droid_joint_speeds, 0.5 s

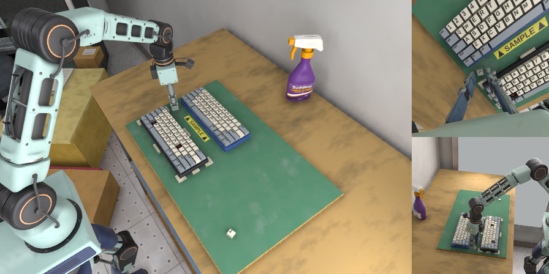R joints -25 36 1 88 -1 56 47, 526 238 1017, 0 0 -100, -36 -93 0, 30. Torso joints 420. Base. Camera 243 -511 1754, 30 56 -77, 83 -55 -8

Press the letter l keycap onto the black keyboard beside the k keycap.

[-0.01, 0.04, 0.00, -0.01, 0.00, -0.01, 0.01, 0.78, 0.000, 0.000, 0.000, 0.000]
